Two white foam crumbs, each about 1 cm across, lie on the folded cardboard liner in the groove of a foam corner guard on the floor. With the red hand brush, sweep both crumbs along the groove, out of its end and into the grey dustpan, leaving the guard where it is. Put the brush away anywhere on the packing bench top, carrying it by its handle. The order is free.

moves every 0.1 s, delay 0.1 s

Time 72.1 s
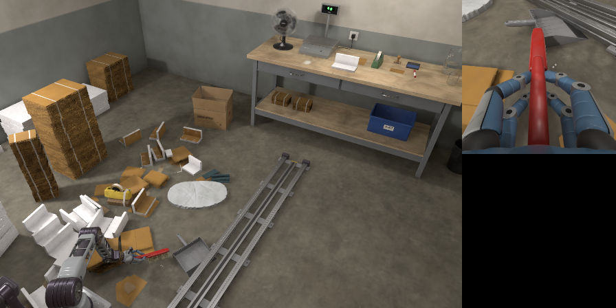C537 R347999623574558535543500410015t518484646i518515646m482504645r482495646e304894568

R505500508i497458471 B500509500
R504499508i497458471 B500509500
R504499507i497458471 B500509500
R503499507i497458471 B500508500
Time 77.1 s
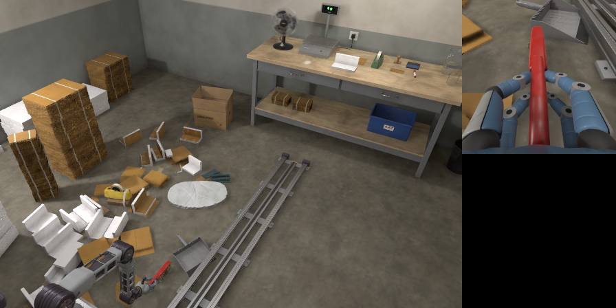C537 R375999580539557573588500453015t518484646i518515646m482504645r482495646e356898544

R535499482500501500500i496458471
R528498486500502500500i496458471
R520497491499503501500i496458471
R512498495499503501500i496458471
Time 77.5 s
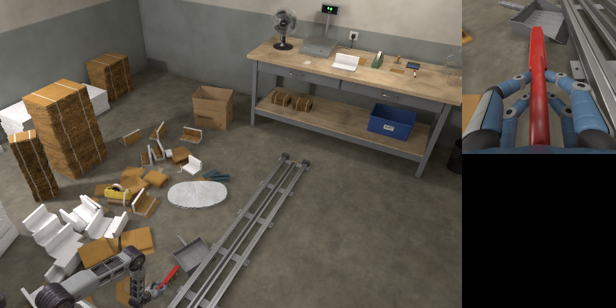C537 R390999572540557572588500452015t518484646i518515646m482504645r482495646e371898534

R505499498i496458471
Ri496458471
Ri496458471
Ri496458471
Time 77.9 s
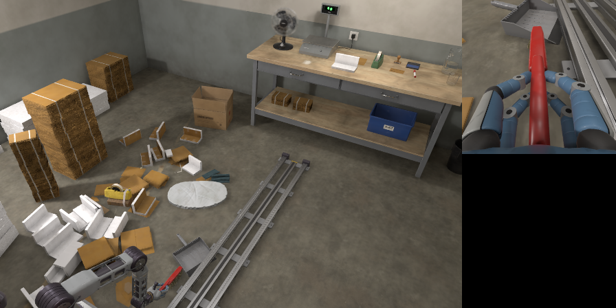C537 R393999570541558571586500450015t518484646i518515646m482504645r482495646e374896533

R500499499i496458471
R502498498500503500500i496458471
R505497498499506500500t501529484i496458471
R508497497499508500500i496458471
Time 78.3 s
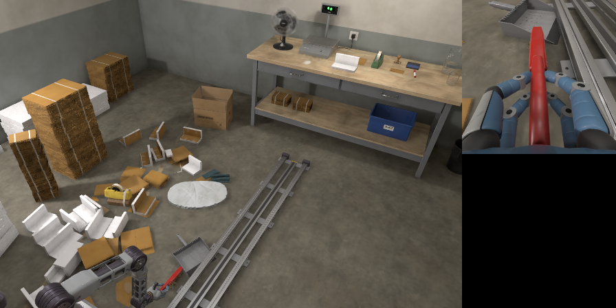C537 R394999570543558569585500447015t518484646i518515646m482504645r482495646e374896533

R511497496499508501500i496458471
R512497495498507501500i496458471
R512497494498505501500i496458471
R511498494i496458471
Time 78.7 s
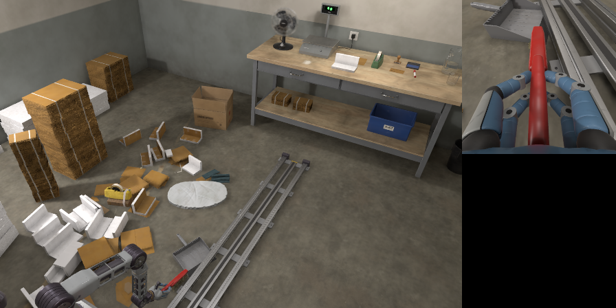C537 R399999568549561563579500439015t519484646i518515646m482504645r482495646e373893535

R508497496i496458471
R502492500498500501500i496458471
R497484502496499503500i496458471
R494475502494496504500i496458471
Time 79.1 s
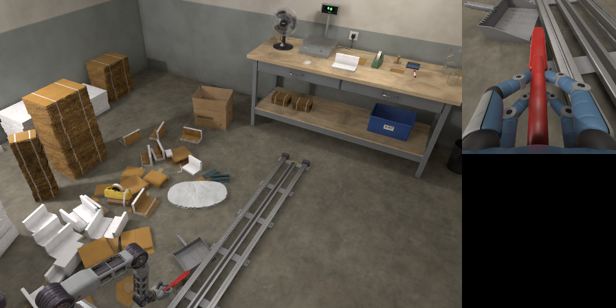C537 R401999566548563561579500438015t519484646i518515646m482504645r482495646e376890534

R494470500493494505500i496458471
R495474497493495505500i496458471
R496481496494496504500i496458471
R498490497497497502500i496458471
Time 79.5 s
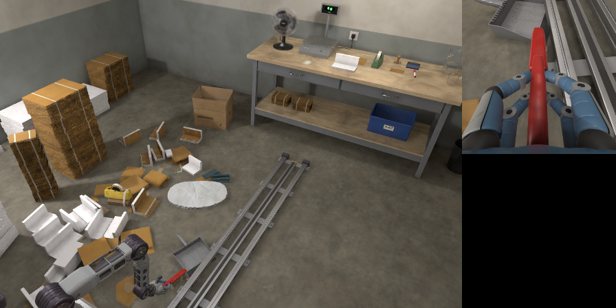C537 R398999566539573556583499444015t519484646i518515646m482504645r482495646e378874535

Ri496458471
Ri496458471
R500499500501500500500i496458471
Ri496458471
Ri496458471
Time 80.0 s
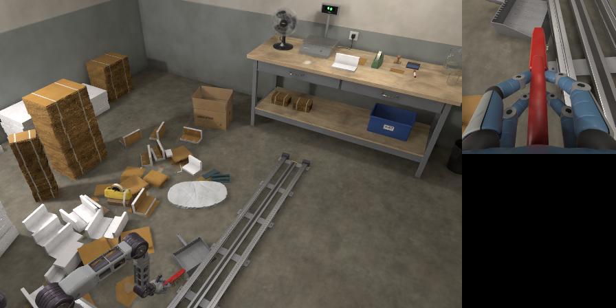C537 R398999565537574556584500445015t519484646i518515646m482504645r482495646e379870535

R500501499501501499500i496458471
R500505493501504498500i496458471
R499510489500508497500i497458471
R499515492500509497500i497458471
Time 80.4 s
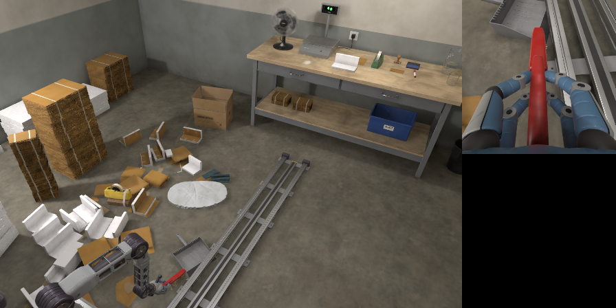C537 R398999564539574555582499443015t519484646i518515646m482504645r482495646e379871535

R500515500501507498500i497458471
R503509505500504498500i497458471
R507502509i497458471
R511500510499498498500i497458471
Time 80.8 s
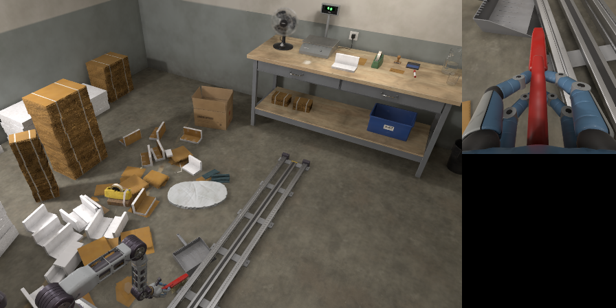C537 R399999563546573551576497435015t519484646i518515646m482504645r482495646e375877537

R516500510499496498500i497458471
R520500509500493498500i497458471
R523500507500490498500i497458471
R524500508500490498500i497458471
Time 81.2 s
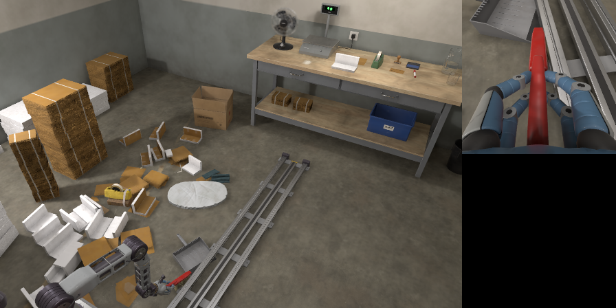C537 R405999567545572552580494440015t519484646i518515646m482504645r482495646e378878535

R528501516501491497500t499530484i500459474
R531502527502493497500
R534504539504495497500
R499502500500500500500 B500500500
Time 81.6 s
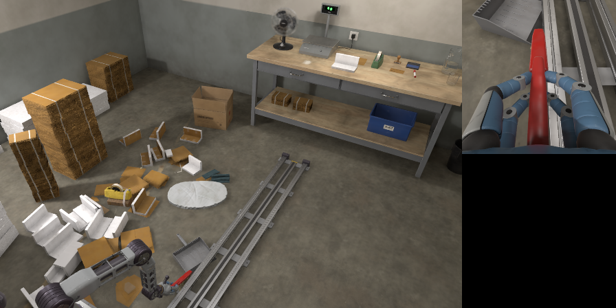C537 R411999566539573556586492450015t517484645i518515645m482504645r482495646e384876529

hold
R500504502
hold
hold
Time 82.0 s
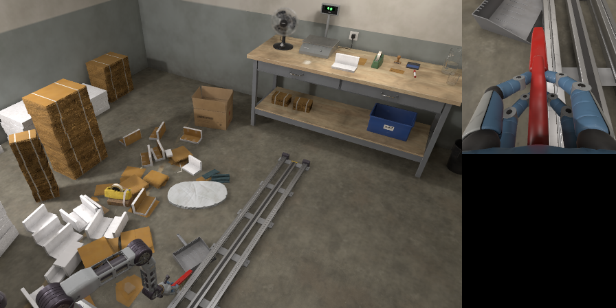C537 R411999566539574555586492450015t517484646i518515646m482504645r482495646e384876529

hold
R497497496503501500500
R493495494504501500500
R487492497504501501500
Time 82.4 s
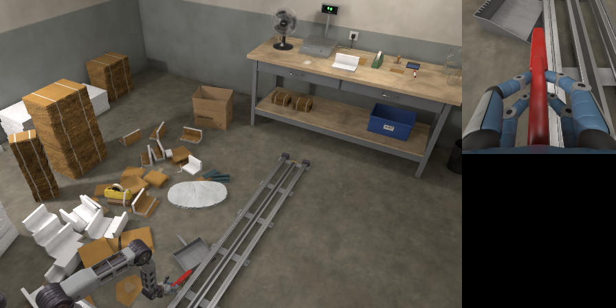C537 R410999566539573556586493450015t517484646i518515646m482504645r482495646e384876529

R481489501505501502500
R478491504505501502500
R478495505505501502500
R485498504
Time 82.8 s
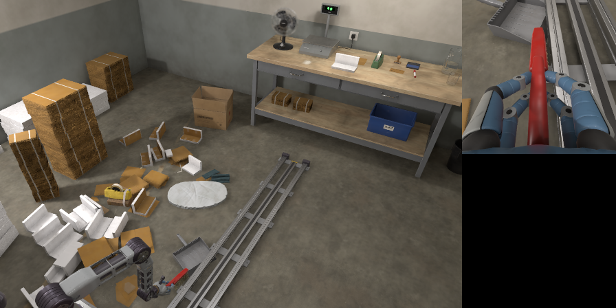C537 R403999565538570560585498448015t517484646i518515646m482504645r482495646e382874531

hold
hold
hold
R508506497503500500500
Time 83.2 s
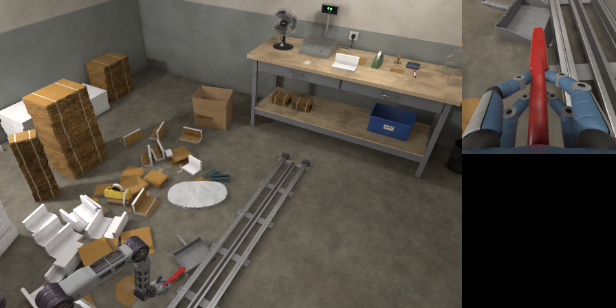C537 R399999567538569561585500448015t517484646i518515646m482504645r482495646e380875533

R516511493505500500500
R523514491505499499500
R526515491504498498500
R521513494503499498500
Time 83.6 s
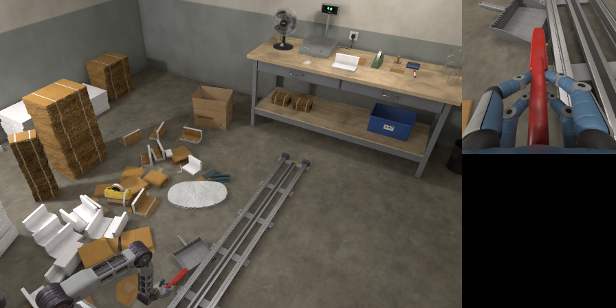C537 R405999564537566565585503448015t517484646i518515646m482504645r482495646e385881527

R512510496502499498500i501458473
R505507498i501458473
R502504500502500499500i501458473
R500502500i501458473
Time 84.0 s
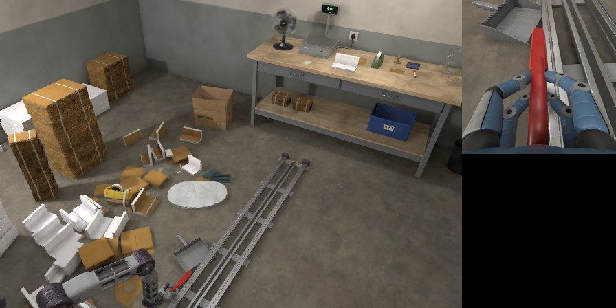C537 R411999562537564567586502450015t517484646i518515646m482504645r482495646e389887521

Ri501458473
Ri501458473
R500499500500500500500i502458473
Ri502458473
